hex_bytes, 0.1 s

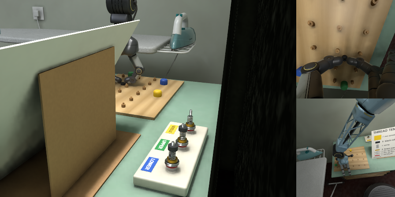R -87 298 1002, 0 100 -1, -97 0 24, 9, tips 0 -20 159, 30 123 158, 0 12 161, -30 121 160. Camera 1077, 1 34 94, 100 -2 0

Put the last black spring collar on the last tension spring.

7FA8047BF800800800FFF8008008008007ED8118008008008007EA815
